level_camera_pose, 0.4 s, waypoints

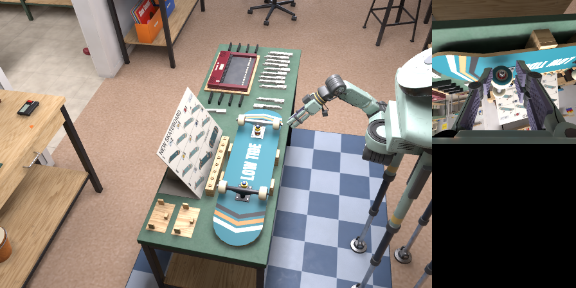R 267 1210 1277, -69 72 -6, -14 -22 -97, 38. Base. Camera 1346, -5 72 69, 100 7 0
R567802569431572494486478403038 B500500500

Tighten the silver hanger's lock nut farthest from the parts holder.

R559799568475597498478492403038
